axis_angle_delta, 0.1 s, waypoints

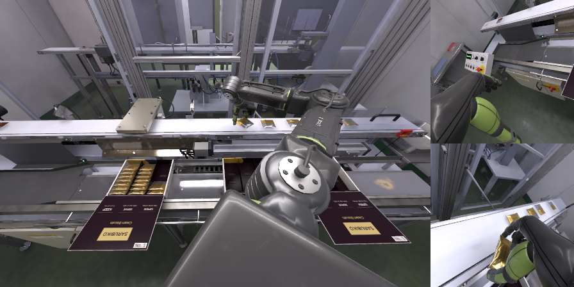R 290 -633 200, 3 0 -100, -32 -95 0, 46, tips 15 3 125, 15 85 125, 6 44 69, -9 40 61, -21 40 55. L 449 253 360, 0 0 -100, -100 0 0, 96, tips 15 12 123, 21 -106 124, 4 -106 125, -13 -107 122, -28 -104 102. Base. Head -56 45. Camera 66 -68 624, 40 -59 -71, -83 -56 0

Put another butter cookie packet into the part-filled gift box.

right position: 3.7 4.7 0.6; rotation: 0.13 0.06 0.99 18.7; gripper: 3.1; thumb: 0.0 0.4 0.0; index: 0.1 -0.4 0.0; middle: 0.0 0.0 0.0; ring: 0.0 0.0 0.1; little: 0.0 0.0 0.0
left position: 0.1 -0.1 0.0; rotation: -0.81 -0.57 -0.09 0.1
base: -0.1 0.0 0.0
head: 0.2 0.0
